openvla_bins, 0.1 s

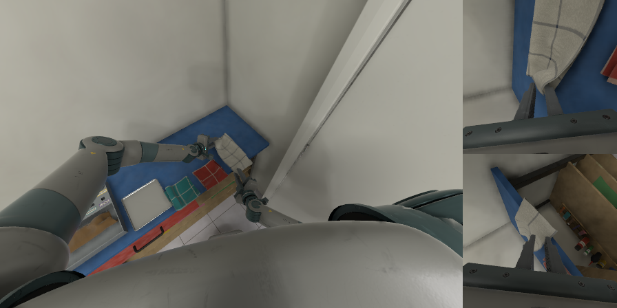R 35 101 882, -24 -51 83, -50 79 34, 22. L -95 -79 987, 40 -30 86, -17 90 39, 20. Base. Head -12 58. Camera 1607, 0 -53 -85

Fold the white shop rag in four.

128 127 127 128 128 128 52 127 128 127 128 128 128 47 128 128 128 128 128
